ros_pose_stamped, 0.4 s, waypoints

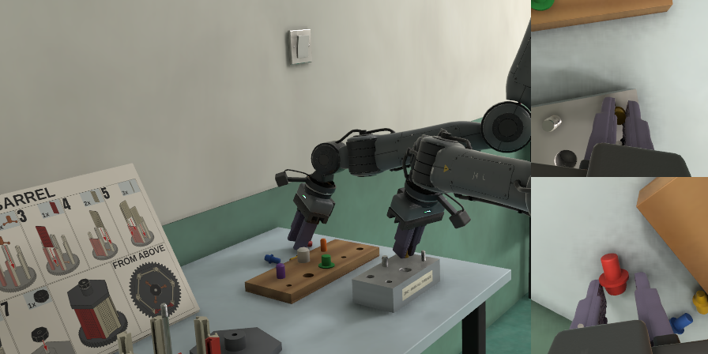R 604 -257 23, 41 -2 -91, -49 84 -24, 31. L 359 -97 63, 28 -31 -91, -73 -68 0, 11. Base. Camera 289 1141 490, 26 -94 -21, -97 -25 -7
right_pose: {position: {x: 0.6037, y: -0.2569, z: 0.0228}, orientation: {x: -0.277, y: 0.937, z: -0.070, w: 0.200}}
right_gripper: {position: 0.0307}
left_pose: {position: {x: 0.3591, y: -0.0965, z: 0.0631}, orientation: {x: 0.896, y: -0.389, z: 0.194, w: 0.086}}
left_gripper: {position: 0.0109}
base: {forward: 0.0000, left: 0.0000, turn_left: 0.000}

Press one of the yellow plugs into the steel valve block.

right_pose: {position: {x: 0.6039, y: -0.2588, z: 0.0237}, orientation: {x: -0.277, y: 0.937, z: -0.071, w: 0.200}}
left_pose: {position: {x: 0.3583, y: -0.0958, z: 0.0647}, orientation: {x: 0.897, y: -0.390, z: 0.189, w: 0.085}}
left_gripper: {position: 0.0001}
base: {forward: 0.0003, left: -0.0002, turn_left: 0.000}
